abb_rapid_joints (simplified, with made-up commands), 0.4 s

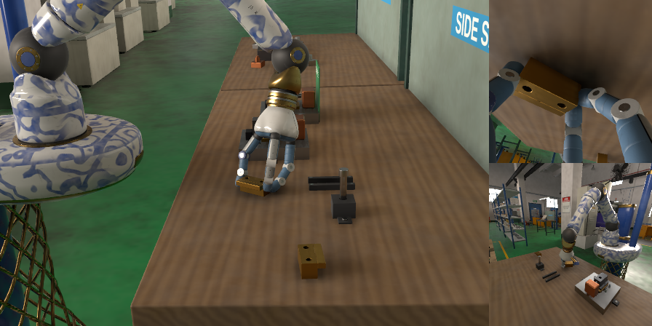R joints -2 46 4 95 -30 56 53, 509 -55 22, -19 -38 -90, 89 -45 1, 41, tips 0 -59 152, 8 10 148, -10 10 148. Torso joints 535. Base. Camera 609 -1087 449, -13 93 -35, 99 12 -5
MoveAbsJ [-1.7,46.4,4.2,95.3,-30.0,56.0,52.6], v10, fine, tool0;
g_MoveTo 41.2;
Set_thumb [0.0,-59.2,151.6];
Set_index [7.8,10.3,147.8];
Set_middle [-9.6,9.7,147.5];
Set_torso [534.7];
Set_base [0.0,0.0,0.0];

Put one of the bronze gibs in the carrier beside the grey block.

MoveAbsJ [-1.7,46.0,4.2,95.4,-29.8,56.3,52.4], v10, fine, tool0;
g_MoveTo 25.9;
Set_thumb [0.0,-38.4,151.7];
Set_index [5.7,-1.2,145.5];
Set_middle [-4.6,-3.3,142.5];
Set_base [0.0,-0.1,0.0];
